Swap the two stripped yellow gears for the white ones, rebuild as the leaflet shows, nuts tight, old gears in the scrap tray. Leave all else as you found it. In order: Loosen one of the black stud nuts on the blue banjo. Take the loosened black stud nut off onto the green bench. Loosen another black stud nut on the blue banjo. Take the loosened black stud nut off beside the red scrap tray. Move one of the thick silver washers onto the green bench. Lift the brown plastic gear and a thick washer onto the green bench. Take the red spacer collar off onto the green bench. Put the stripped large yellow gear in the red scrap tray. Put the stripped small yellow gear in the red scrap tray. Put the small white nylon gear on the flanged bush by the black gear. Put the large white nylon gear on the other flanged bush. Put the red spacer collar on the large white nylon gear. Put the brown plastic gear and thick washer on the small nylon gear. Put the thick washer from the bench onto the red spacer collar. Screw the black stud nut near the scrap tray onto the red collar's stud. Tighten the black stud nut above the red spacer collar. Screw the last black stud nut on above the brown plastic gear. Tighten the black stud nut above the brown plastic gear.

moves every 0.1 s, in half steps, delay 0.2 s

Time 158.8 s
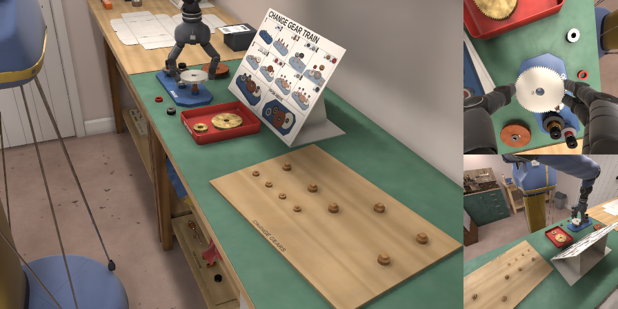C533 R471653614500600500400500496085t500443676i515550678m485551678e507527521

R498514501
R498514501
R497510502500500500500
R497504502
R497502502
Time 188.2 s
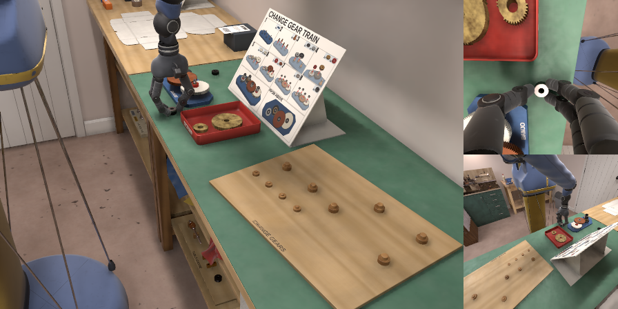C533 R456668585500600500407500464019t500477677i515518679m485518679e508523513

Rt500507497i500495498m500495498
hold
R497492502t500508497i500494498m500494498
R496480501e499484496
R498468501500496500500t500507498e498470494
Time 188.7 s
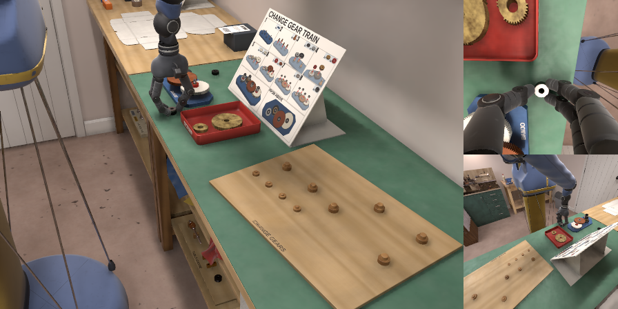C533 R456668585500600500407500464018t500478676i515518678m485518678e508523513

R500458503500488500500
R503444510500478500500
R509430523500470500500
R522432548500464500500
R537446575498458501500e483450535
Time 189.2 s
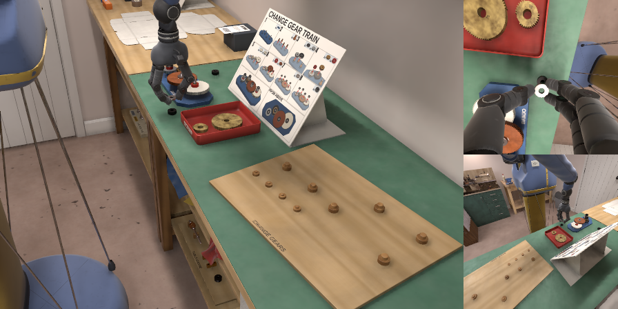C533 R457655588500600501414501450018t500478676i515518678m485518678e507510512

R544466589498458501500e481464548
R545486586500462500500
R539500575502466499500
R532506561502472499500
R519516543502478499500
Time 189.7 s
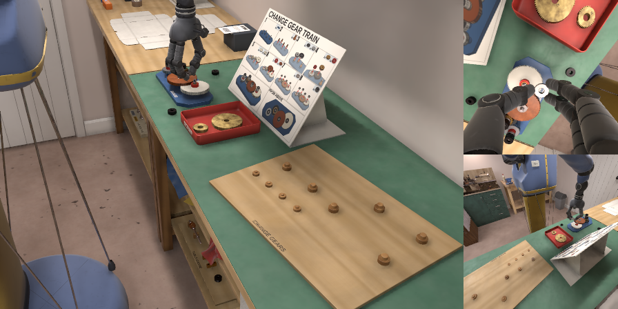C533 R469647609499600499438499422018t500478676i515518678m485518678e502502525

R508526524502484499500
R501528509502490499500
R498520501
R498510501
R498502501500500497500
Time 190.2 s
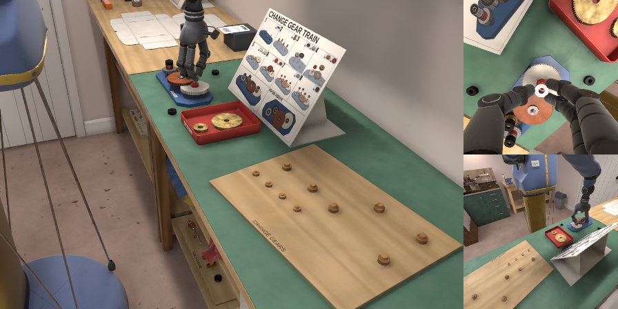C533 R473653615499600500449499414018t500478676i515518678m485518678e501507531

hold
hold
hold
R497498500
R494500499
R494502499
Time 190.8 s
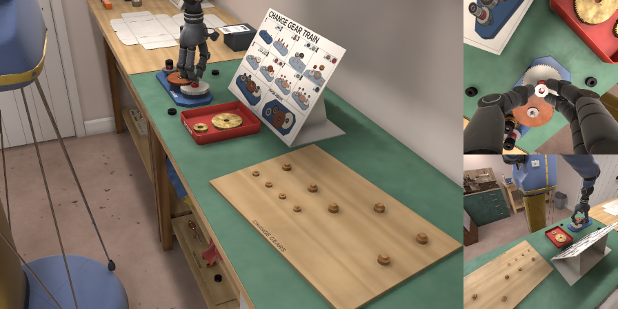C533 R473654615500600500449500414018t500478676i515518678m485518678e501507531

R497506500
R498508501
R497508502
R497508502e501504502
R498512501
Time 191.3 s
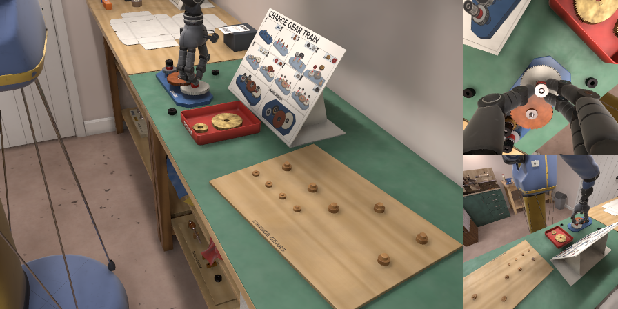C533 R472656615500600500449500414017t500478676i515518678m485518677e501508531

R498510501
R498508501
R498508501
R498508501
R498498501
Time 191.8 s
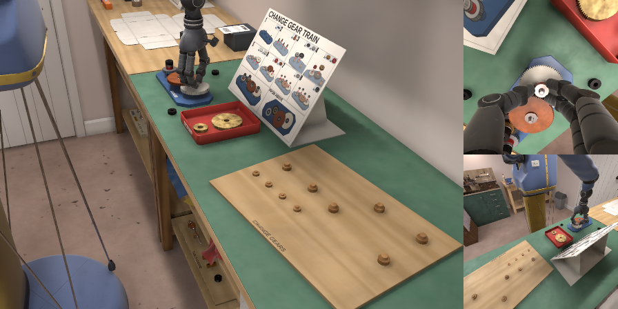C533 R472659615500600500449500414017t500478676i515518678m485518677e501510532

hold
hold
hold
hold
hold
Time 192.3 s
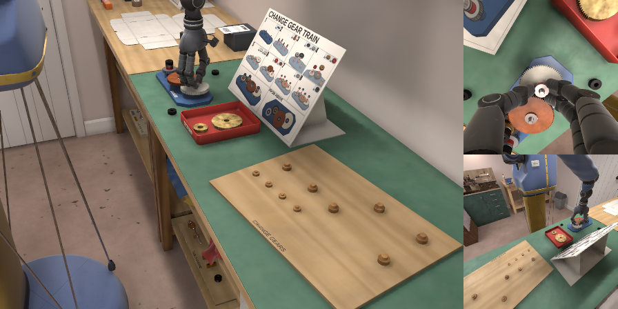C533 R472659615500600500449500414018t500478677i515519678m485518678e501510532

Rt500504499i500496499m500497499
Rt500501500i500499500m500499500
Rt500499500i500501500m500501500
R498496501t500497500i500503500m500502500
R498488501t500496500i500504500m500503500
R498478501t500494500i500507500m500507500
R497464500t500496500i500506500m500508500
R494454499501498502500i500505500m500506500
R489456488500494500500
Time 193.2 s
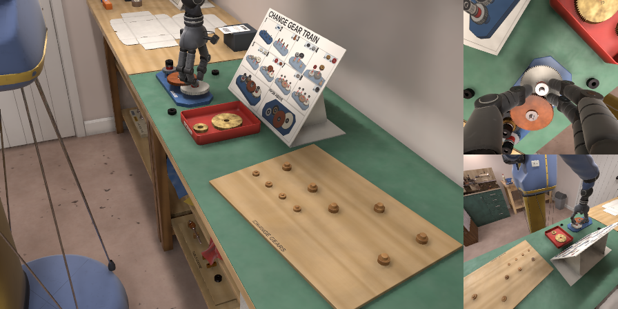C533 R473654615500600500449500414032t500471677i515526678m485525678e501507531

R482466471500488500500
R469482453498480501500
R460492435498476501500e504480468
R452498424500474500500
R449504419500472500500
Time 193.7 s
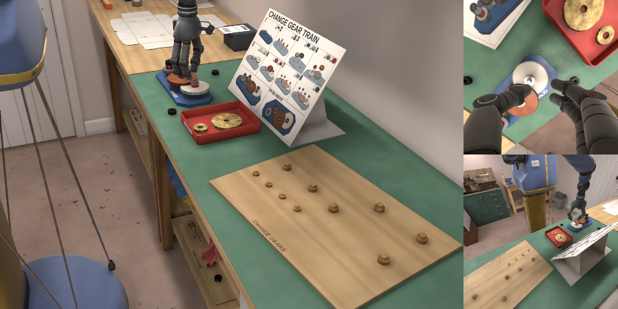C533 R466647604500600500462500408035t500471677i515528678m485528678e502499523

R456518428498474501500
R465532444498476501500
R475544466498480501500
R484548482500484500500e506534505
R491542491500488500500
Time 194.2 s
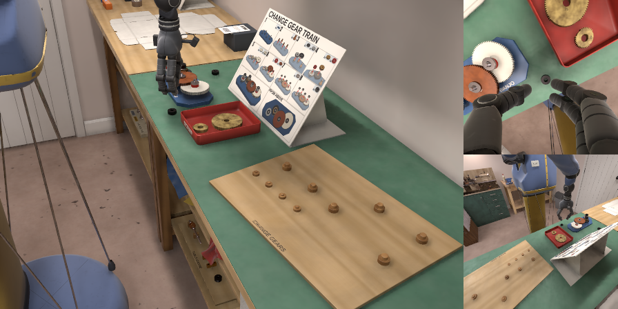C533 R456654587500600500485500401035t500471677i515528678m485528678e504502517

R493532497500490500500
R497522500
R498512501
hold
R497500502
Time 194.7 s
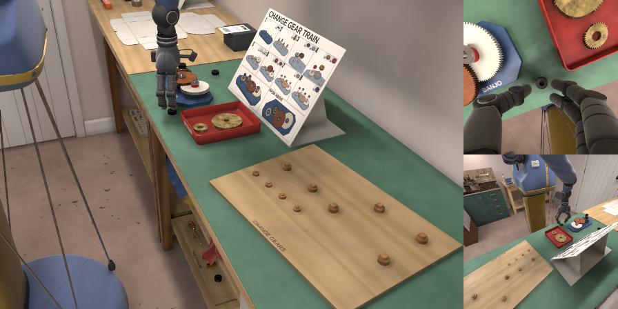C533 R455663586500600500492500400035t500471677i515528678m485528678e505508519

hold
hold
R500510503
R502520503
R501522504
R500520503
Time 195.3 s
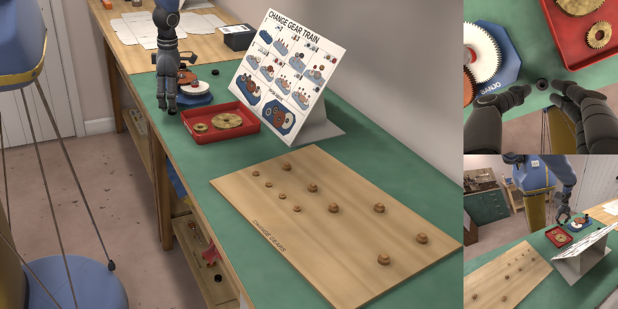C533 R455665586499600500492500400035t500471677i515528678m485528678e505511519

R498516501
R498512501
R498506501499500498500
hold
Rt500499500
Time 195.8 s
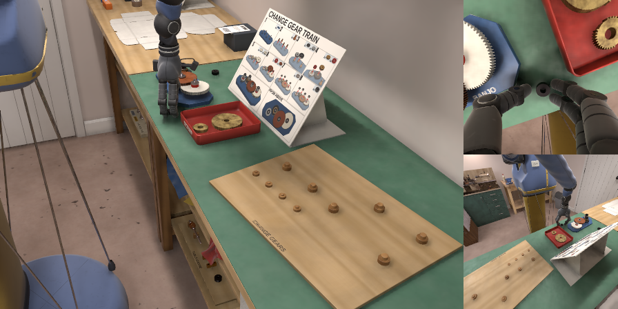C533 R456669586500600500492500400034t500471677i515528678m485528678e505514521

hold
Rt500504500i500497500m500496500
Rt500511500i500489500m500488500
R498498501t500512500
R497488500t500507500i500489500m500490500
R496474501500496500500t500503498i500499499m500499499
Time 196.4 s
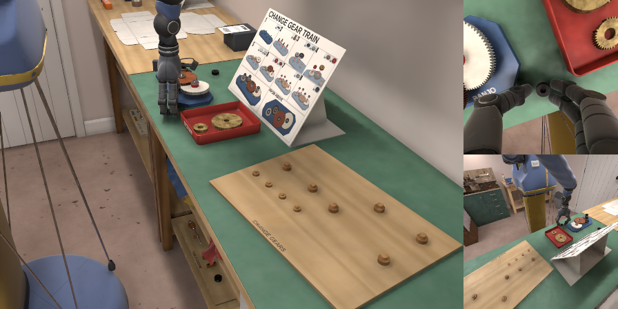C533 R456669586500600500492500400022t500477677i515522678m485522678e505514521

R497460502500478500500t500507496i500497497m500496497e495458496
R499448506500456500500t500511495i500495497m500494497
R505434516500434500500i500493497m500493497
R512428526500420500500t500510497i500492498m500492498
R523434545500412500500e475426516
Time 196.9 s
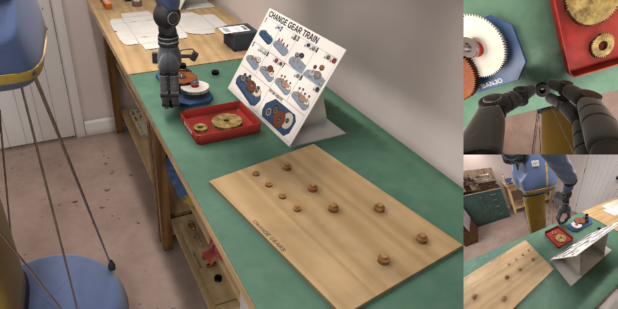C533 R456660587500600500516500401017t500480676i515521677m485520678e503502521

R531452564500410500500e472440533
R537474575500410500500m500492497e474462543
R538490576502412499500e475478550
R533496570502420499500e476484549
R528500559502432499500e480490544
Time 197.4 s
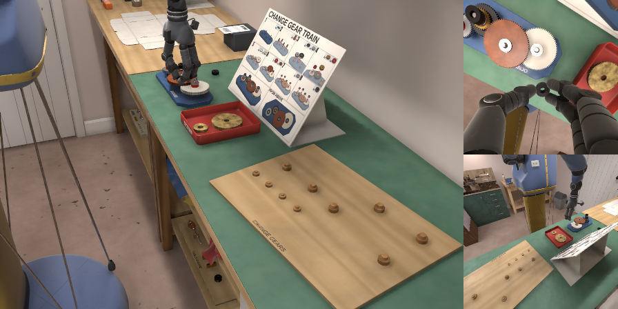C533 R465647602500600500585500447017t500481676i515520678m485519678e495487531

R520508542502446499500
R510516525502462499500
R503518510502480499500
R500514503
R497506500500500500500
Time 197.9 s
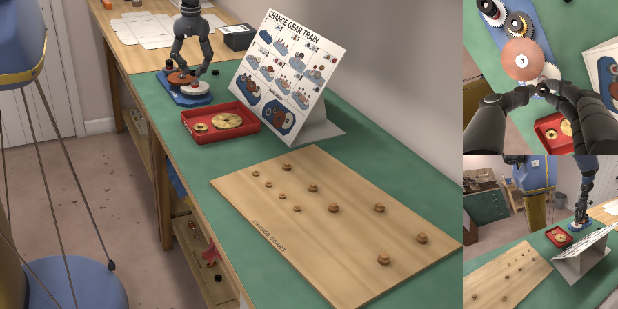C533 R471650614500600500600500497017t500480676i515520678m485519678e492487541

hold
hold
hold
R497500502
R497502502
R498506501
